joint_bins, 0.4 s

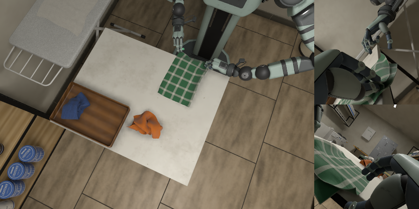R joints 5 58 75 133 -75 0 -154, 270 -129 26, 55 39 -74, 77 11 63, 50, tips 13 8 104, 20 71 105, 5 71 105, -8 33 55. L joints 53 59 81 117 9 -19 -138, 302 38 24, 0 -57 -82, 0 82 -57, 0, tips 11 -33 105, 22 -39 104, 4 -42 106, -8 -36 47. Torso joints 760. Base. Camera 867 10 1065, -24 -12 -96, -41 91 -1

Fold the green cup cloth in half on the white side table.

102 91 162 81 135 89 133 174 128 128 128 128 128 128 128 128 128 128 128 128 128 128 128 128 128 128 128 0 128 128 128 128 128 128 128 128 128 128 128 128 128 128 128 128
